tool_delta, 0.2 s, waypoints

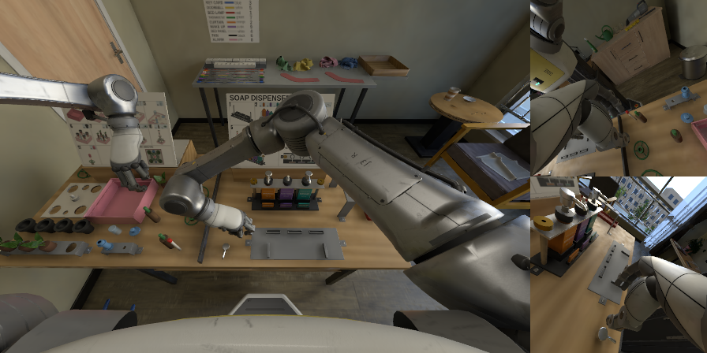R -98 568 245, 0 100 0, 99 0 -11, 59, tips 12 13 134, 25 89 135, 7 88 135, -11 44 71. L -367 412 331, 0 100 0, -20 0 98, 41, tips 14 -22 134, 26 -79 136, 6 -79 135, -11 -43 71. Base. Head 0 50. Camera 684, 0 77 64, 100 0 0

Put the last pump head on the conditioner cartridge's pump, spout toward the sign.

R501500500500500500501t500500500i500500500m500500500r500500499 L500501501500500500501t500501500r500500500 B478534501 E500500
